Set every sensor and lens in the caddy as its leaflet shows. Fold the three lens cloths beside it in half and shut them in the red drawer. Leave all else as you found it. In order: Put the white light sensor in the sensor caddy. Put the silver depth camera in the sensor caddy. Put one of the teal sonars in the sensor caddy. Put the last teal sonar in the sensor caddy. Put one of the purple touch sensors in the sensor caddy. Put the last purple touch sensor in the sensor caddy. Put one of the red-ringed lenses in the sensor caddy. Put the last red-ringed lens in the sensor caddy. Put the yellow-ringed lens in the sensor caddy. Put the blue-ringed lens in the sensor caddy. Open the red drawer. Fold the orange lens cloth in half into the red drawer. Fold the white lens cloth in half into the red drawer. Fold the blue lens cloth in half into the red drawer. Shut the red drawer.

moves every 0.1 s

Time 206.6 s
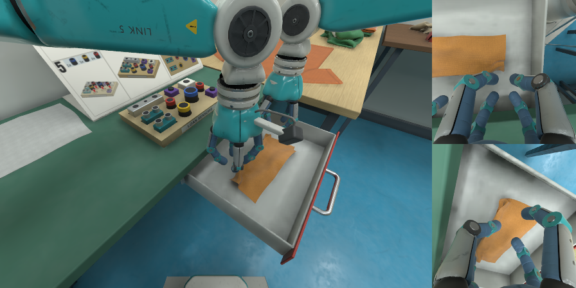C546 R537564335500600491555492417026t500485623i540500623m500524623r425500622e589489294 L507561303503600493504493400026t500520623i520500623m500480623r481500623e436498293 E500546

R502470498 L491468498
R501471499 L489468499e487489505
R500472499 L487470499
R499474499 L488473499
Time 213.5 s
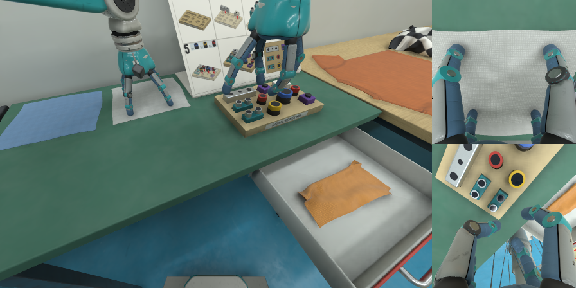C546 R522533324500600500531500405026t500485623i540500623m500524623r425500622e590473298 L450560355500600500467500406126t500572624i573500623m500427623r427500623e415488295 E500546

hold
hold
L501500499
L501500497t500500499
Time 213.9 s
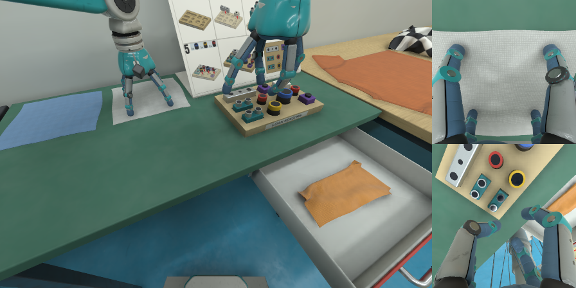C546 R522533324500600500531500405026t500485623i540500623m500524623r425500622e590473298 L450560355500600500467500406126t500572623i573500623m500427623r427500623e415489295 E500546

L502500493
L503500490
L504500488t500501500
L505500486
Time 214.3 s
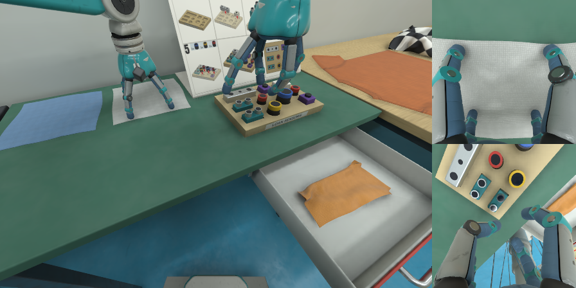C546 R522533324500600500531500405026t500485623i540500623m500524623r425500622e590473298 L451561352500600500467500406126t500573623i572500623m500427623r427500623e412489294 E500546

L504500485500500500500
L504500485
L504500485500500500500i501500500
L504500484
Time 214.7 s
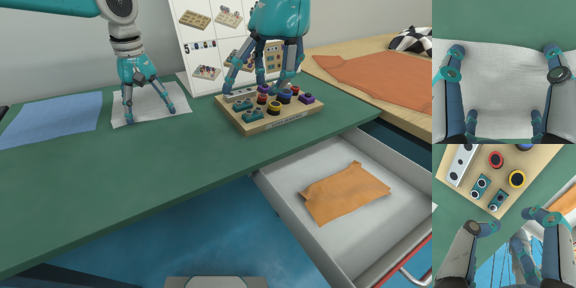C546 R522533324500600500531500405026t500485623i540500623m500524623r425500622e590473298 L453561346500600500467500406126t500573623i573500623m500427623r427500623e408489293 E500546

L504500484
L504500485r501500501
L504500487r502500501
L504500488
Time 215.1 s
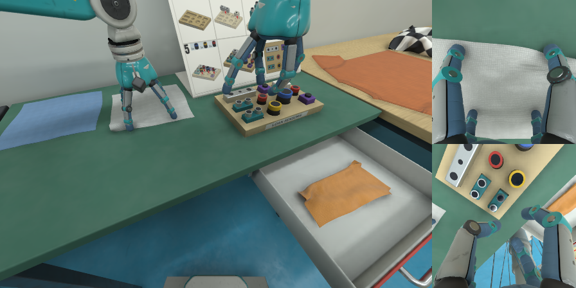C546 R522533324500600500531500405026t500485623i540500623m500524623r425500622e590473298 L454561341500600500467500406126t500573623i573500624m500427623r426500623e405489292 E500546

L503500491i501500499
L501500494
L500500496r503500501
L500500497
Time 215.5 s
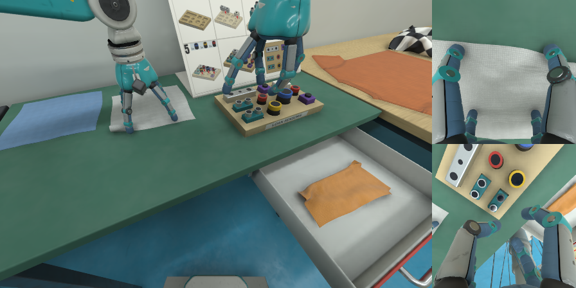C546 R522533324500600500531500405026t500485623i540500623m500524623r425500622e590473298 L455561339500600500467500406126t500573623i573500623m500427623r427500623e404490291 E500546

hold
hold
L500498498
L500495498
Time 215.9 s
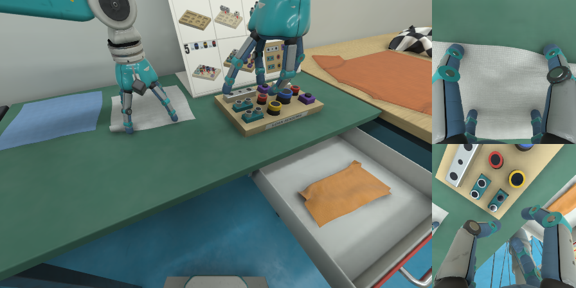C546 R522533324500600500531500405026t500485623i540500623m500524623r425500622e590473298 L455560339500600500467500406126t500573623i573500623m500427623r428500623e404489291 E500546

L500491499
L500487500r500500499
L498487503i499500500r499500499
L497489505
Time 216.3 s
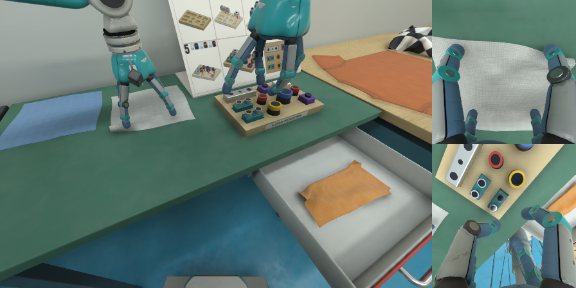C546 R522533324500600500531500405026t500485623i540500623m500524623r425500622e589473298 L455556340500600500467500406126t500573623i573500623m500427623r429500623e403487292 E500546

L497492504
L498495503r499500500
L498497501
hold
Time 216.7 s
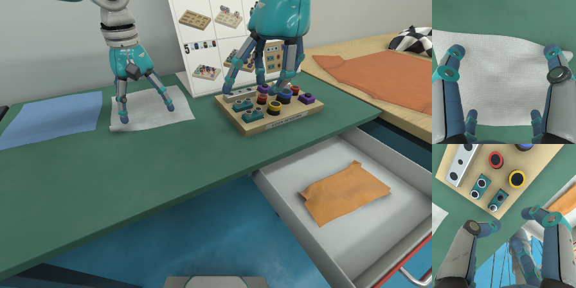C546 R522533324500600500531500405026t500485623i540500623m500524623r425500622e590473298 L454555341500600500467500406126t500573623i572500623m500427623r427500623e403486292 E500546

hold
hold
B504500504
B516500515
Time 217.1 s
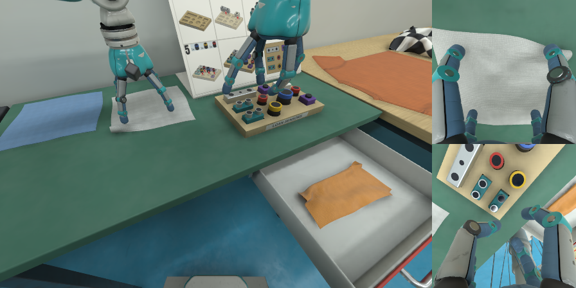C546 R522533324500600500531500405026t500485623i540500623m500524623r425500622e590473297 L454554341500600500467500406126t500573623i572500623m500427623r427500623e403486292 E500546

B528501528
B532501531
L499500501 B526501523
L501497498 B513502505
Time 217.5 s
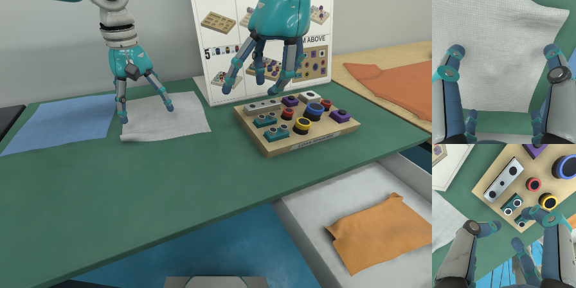C546 R522534324500600499531499405026t500485623i540500623m500524623r425500622e590473296 L454555341500600500467500406126t500573623i572500623m500427623r427500623e403486290 E500546

hold
hold
hold
hold
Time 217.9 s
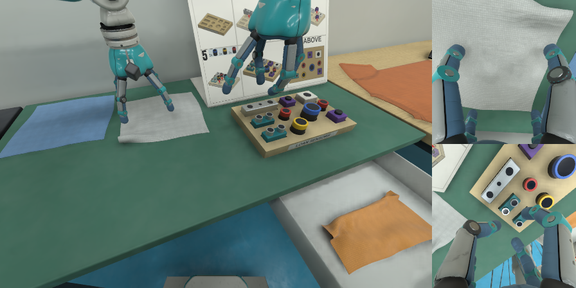C546 R522533324500600500531500405026t500485623i540500623m500524623r425500622e590473298 L454555341500600500467500406126t500573623i572500623m500427623r427500623e403486292 E500546

hold
hold
hold
hold
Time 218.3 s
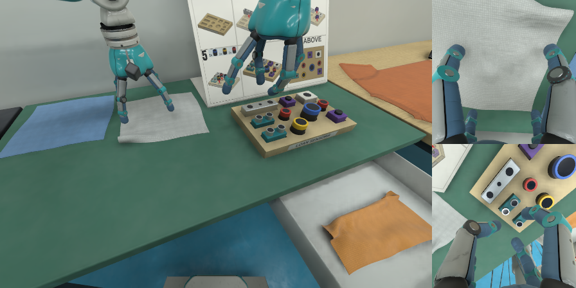C546 R522533324500600500531500405026t500485623i540500623m500524623r425500622e590473298 L454555341500600500467500406126t500573623i572500623m500427623r427500623e403486292 E500546

R498499499500502500500 L499497499500498500500t500494500i494500500m500505500r506500500 B500500500
R496499498500505500500 L498496499500494500500t500487500i487500500m500512500r513500500
R493499497500508500500 L496494500500489500500t500488500i487500500m500511500r512500500
R490499496500512500500 L494492500500486500500t500490500i488500500m500510499r511500500
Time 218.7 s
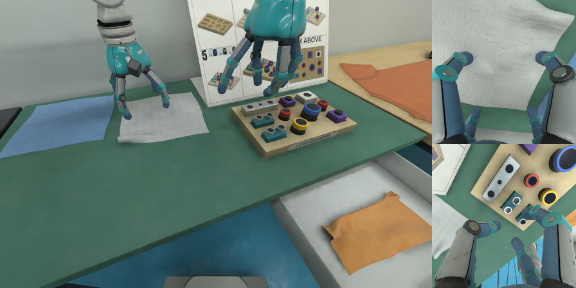C546 R521534324500600500525500403026t500485623i540500623m500524623r425500622e588473298 L453554341500600500476500403111t500562623i561500623m500438624r439500623e402486292 E500546

R488499496500514500500 L494491500500484500500t500494500i488500500m500510499r511500500
R488499496500514500500 L494491500500482500500t500495500i488500500m500511500r512500500
R488500496500514500500 L493490500500482500500t500496500i488500500m500512500r511500500
R488500496500514500500 L493490500500482500500t500494500i488500500m500512500r512500500
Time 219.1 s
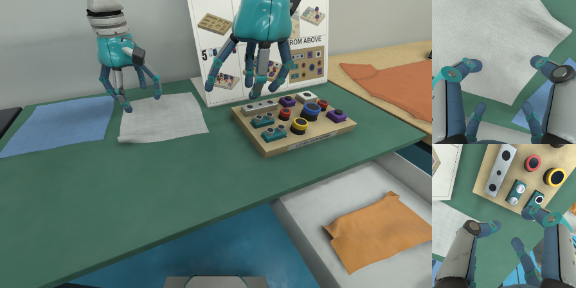C546 R515534322500600500501500400026t500485623i540500623m500524623r425500622e584475299 L450550341500600500505500400088t500554623i545500623m500452623r453500623e400484291 E500546

R487499496500515500500 L493491501500482500500t500492500i488500500m500512500r512500500
R488499496500515500500 L494491501500483500500t500491500i488500500m500512500r512500500
R488500496500514500500 L495491501500483500500t500491500i488500500m500512500r512500500
R488500496501514500500 L495492501500482500500t500491500i495500500m500511500r507500500
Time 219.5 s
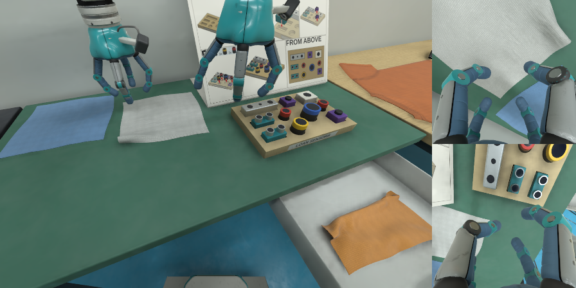C546 R510534321500600499482499402026t500485623i540500623m500524623r425500622e579476299 L448547342500600500527500404067t500544623i533500623m500464623r465500623e398483291 E500546

R488500496501515500500 L496493502500482500500t500488500i495500500m500505500r506500500
R488500496500515500500 L497493503500483499500t500488500i497500500m500505500r504500500
R488500496500514500500 L498493503500483499500t500497499i495500499m500505499r505500499
R487499496500514500500 L498493503500482500500t500491497i484500495m500517495r517500495
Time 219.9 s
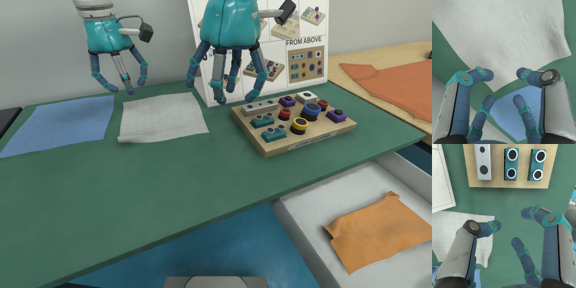C546 R504535319500600500458500409026t500485623i540500623m500524623r425500622e574477300 L446544344500600500555499416046t500532623i527500623m500473623r473500623e397482291 E500546

R487499496500514500500 L499494503500482500500t500497499i497500499m500503499r504500499
R488500496500514500500 L500495504500483500500t500490498i491500497m500509497r510500497
R488500496500514500500 L500495505500483500500t500500501i507500502m500492502r492500502
R487500497500515500500 L501495505501482500500m500493502
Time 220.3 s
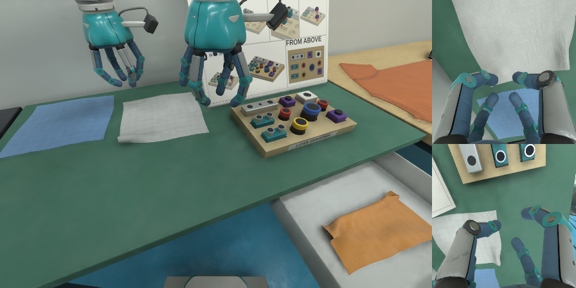C546 R498535318500600500439500421026t500485623i540500623m500524623r425500622e569478300 L446542346500600500575499434035t500526622i522500621m500478622r478500622e398482292 E500546

R486500497500515500500 L501495505501482500500r492500502
R486500497500514500500e486499500 L502496506500482500500t500501501i504500501
R484500498500514500500 L503496506500483500500
R483500499500515500500 L503496506500483500500
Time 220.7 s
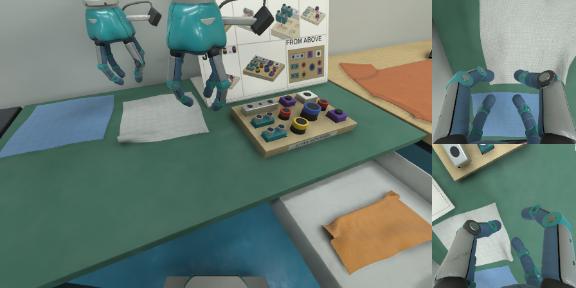C546 R492536318500600500423500436026t500485623i540500623m500524623r425500622e563478299 L447541349500600500590500456042t500528623i527500623m500473623r473500623e401482293 E500546

R482501500500515500500 L503496506500482500500
R481502501500514501500 L503496506500482500500
R479502502501514501500 L505496507500482500500
R478502502501514500500 L506497507500483500500
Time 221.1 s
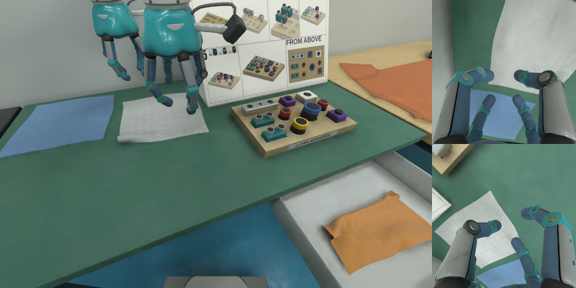C546 R483537318500600500411500454026t500485623i540500623m500524623r425500622e554479298 L449540352500600500598500482042t500528623i527500623m500473623r473500623e404481294 E500546

R478502502500514500500 L507497507500483500500
R478502502500514500500 L508497507500483500500
R478501503500514500500 L512497508500483500500
R480501502501513500500 L514498507500484500500
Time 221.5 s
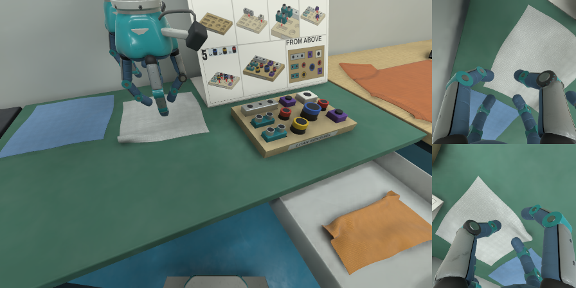C546 R474539320500600499403500474026t500485623i540500623m500524623r425500622e542480295 L453539356500600499600500508042t500528623i527500623m500473623r473500623e411481296 E500546

R485501501501510500500 L512498505501488500500
R491500501500506500500 L508498504501493500500
R496499500500503501500 L503498502500497500500
L501499500500499500500
